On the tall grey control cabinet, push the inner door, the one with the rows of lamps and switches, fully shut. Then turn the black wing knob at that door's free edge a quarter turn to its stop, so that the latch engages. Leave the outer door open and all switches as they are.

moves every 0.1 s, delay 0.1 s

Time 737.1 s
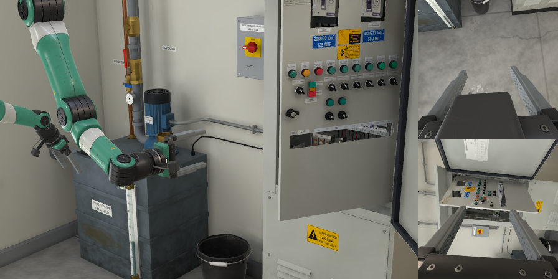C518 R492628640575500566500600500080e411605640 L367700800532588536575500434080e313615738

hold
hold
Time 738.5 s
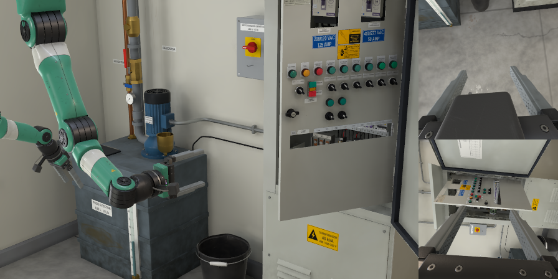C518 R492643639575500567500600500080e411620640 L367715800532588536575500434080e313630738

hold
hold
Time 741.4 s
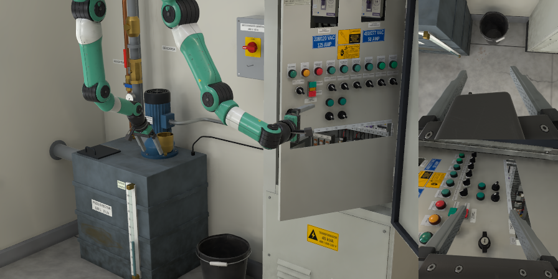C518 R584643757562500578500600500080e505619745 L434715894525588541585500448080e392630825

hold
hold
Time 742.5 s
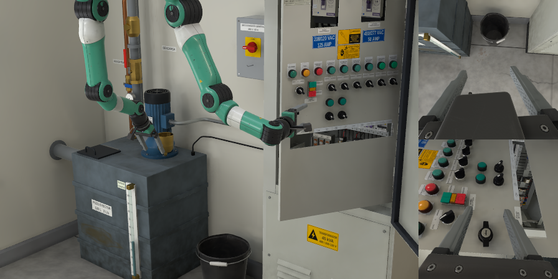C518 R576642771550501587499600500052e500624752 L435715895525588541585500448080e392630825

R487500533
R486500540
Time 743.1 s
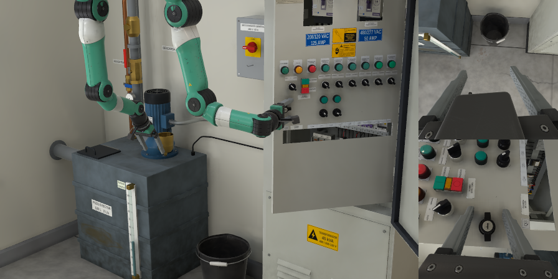C518 R568642795548501588499600500052e485630768 L435715895525588541585500448080e392630825

R491500564501499500500
R494500564502500502500
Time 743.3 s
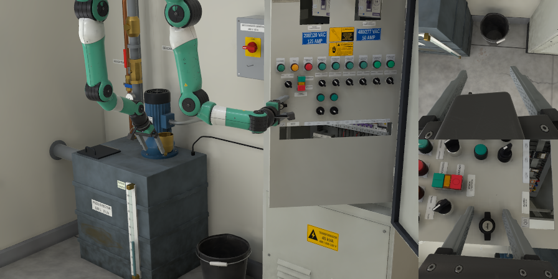C518 R566642807548501588499600500052e479630771 L435715895525588541585500448080e392630825

R498500564503500505500
R502501565504501508500
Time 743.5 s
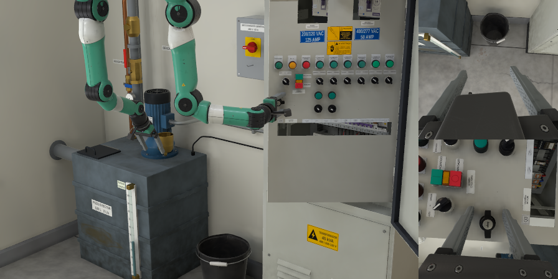C518 R565642819548500588498600501052e477630772 L435715895525588541585500448080e392630825

R505501565506501511500
R509501564508501513500
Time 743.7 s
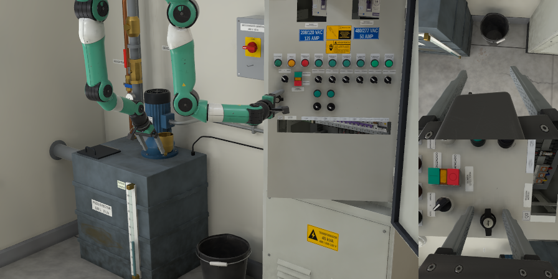C518 R565642831548500588492600504052e477630772 L435715895525588541585500448080e392630825

R513500564509502515500
R517500563509503515500
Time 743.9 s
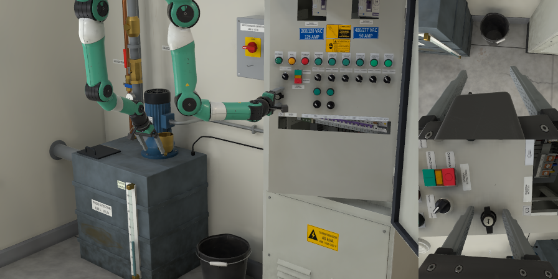C518 R567642843548500588484598509052e481630773 L435715895525588541585500448080e392630825

R519500561509504515500
R522501557508505514500
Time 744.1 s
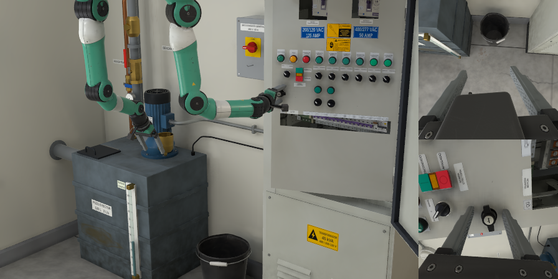C518 R570642854550499587475596515052e486629777 L435715895525588541585500448080e392630825

R523501551507506512500
R524500545505506510500
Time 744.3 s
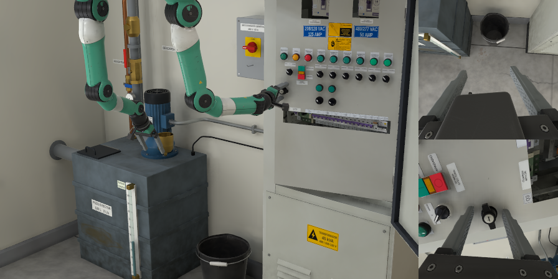C518 R574642865553499585467592521052e492628782 L435715895525588541585500448080e392630825

R523501538504507507500
R521501533503507505500
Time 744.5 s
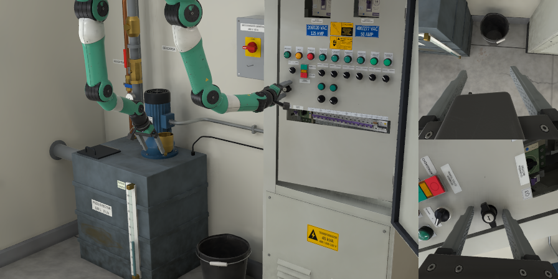C518 R578642873556499583463589526052e497626787 L435715895525588541585500448080e392630825

R518501527502507504500
R516501522501506503500
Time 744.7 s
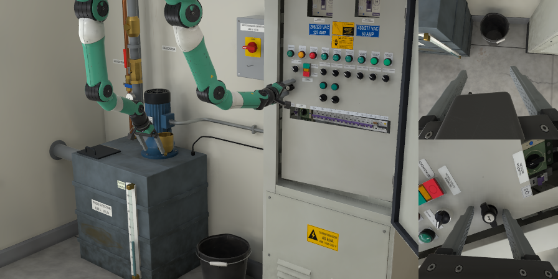C518 R581642877559499581462588529052e499624790 L435715895525588541585500448080e392630825

R512501516500505502500
R509501511500504501500
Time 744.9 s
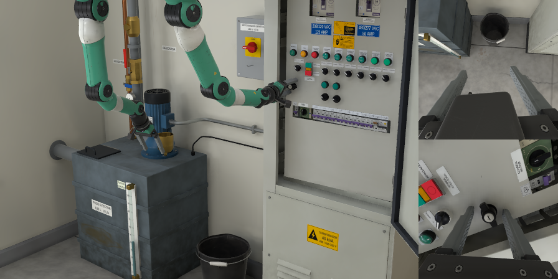C518 R584642882563500578461587531052e504621796 L435715895525588541585500448080e392630825

R505501506
hold
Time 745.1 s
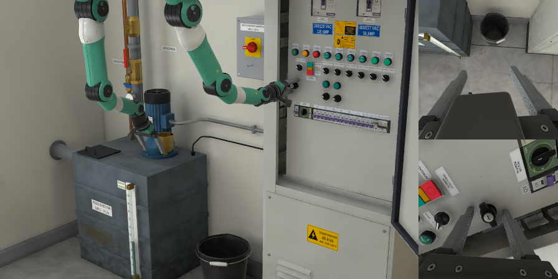C518 R586642884564500577461586532052e505620798 L435715895525588541585500448080e392630825

hold
hold
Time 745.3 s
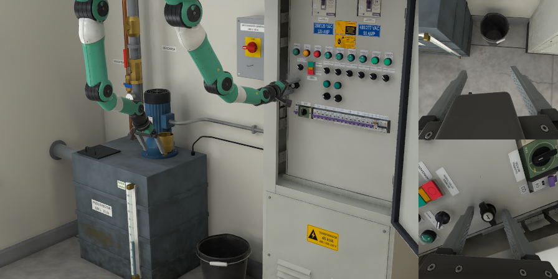C518 R586643885565500576462586532052e505619798 L435715895525588541585500448080e392630825

R499499500500500500492
R499499500500500500460
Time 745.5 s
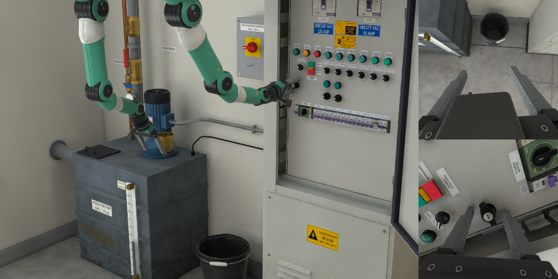C518 R586642885565500576462586532049e505619798 L435715895525588541585500448080e392630825

R499499500500500500460
R499500500500500500465
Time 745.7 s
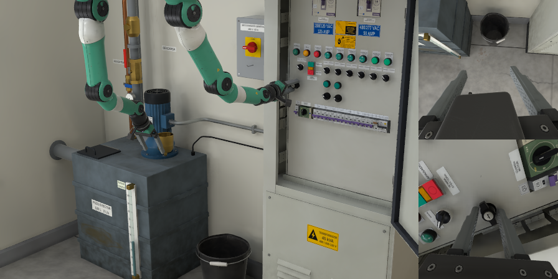C518 R586642885565500576462587532025e505620798 L435715895525588541585500448080e392630825

hold
R500499500501500501500
R500499500507500508500
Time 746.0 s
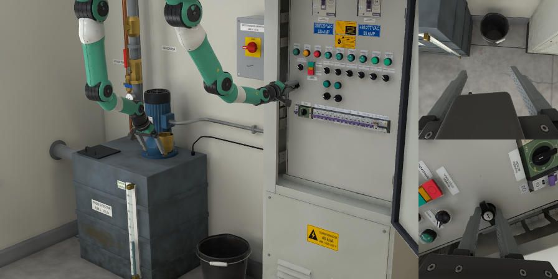C518 R586642885565500576461586532024e504620798 L435715895525588541585500448080e392630825

R500499500515500517500
R500499500526500530500
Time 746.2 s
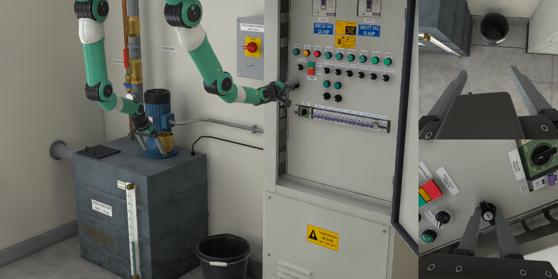C518 R586642885565500576457583536024e504620798 L435715895525588541585500448080e392630825

R500499500533500537500
R500499500529500534500
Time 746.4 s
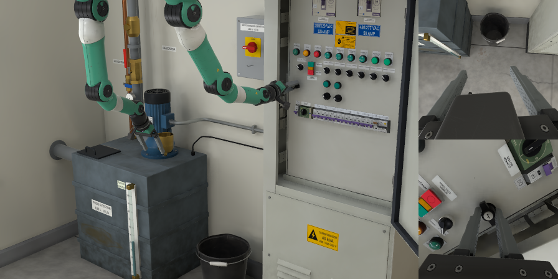C518 R586642884565500576443566549024e505620798 L435715895525588541585500448080e392630825

R500499500522500526500
R500499500517500520500
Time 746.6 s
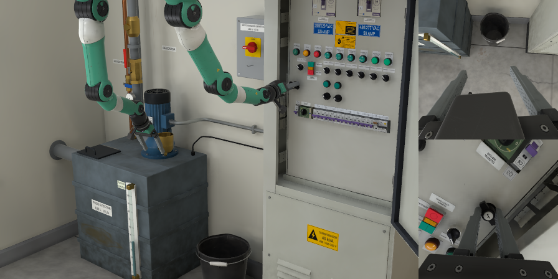C518 R586642884565500576431543558024e504620798 L435715895525588541585500448080e392630825

R500499500515500518500
R500499500515500517500
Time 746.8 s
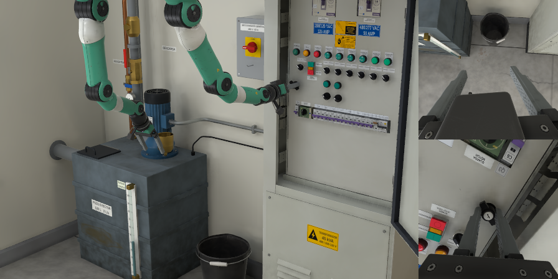C518 R586642884565500576427529562024e504620798 L435715895525588541585500448080e392630825

R500499500516500518500
R500499500522500525500
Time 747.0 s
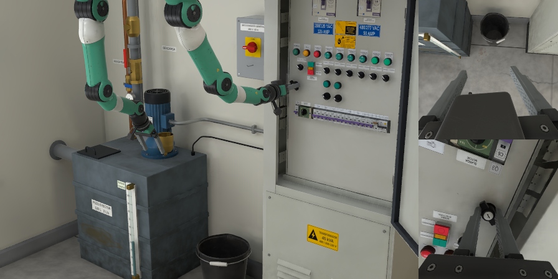C518 R586642884565501576424515564024e504620798 L435715895525588541585500448080e392630825

R500499500527500531500
R500499500526501530500
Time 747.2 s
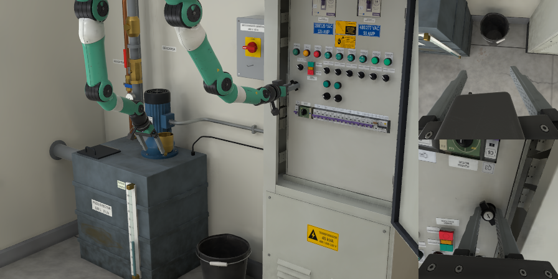C518 R586642884564500576424494564024e504620798 L435715895525588541585500448080e392630825

R500499500521501524500
R500499500514500516500
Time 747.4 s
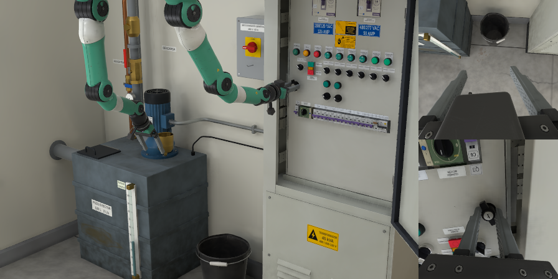C518 R586642885564500576427470562024e504620798 L435715895525588541585500448080e392630825

R500499500509500511500
R500499500507500508500
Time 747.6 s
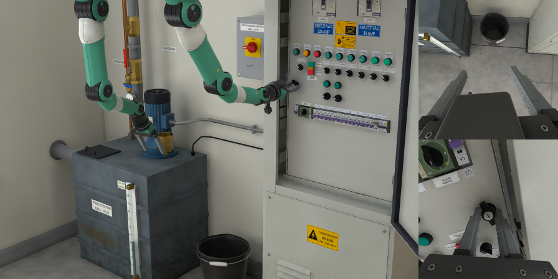C518 R586642885565500576430459559024e504620798 L435715895525588541585500448080e392630825

R500499500506500507500
R500499500506500507500
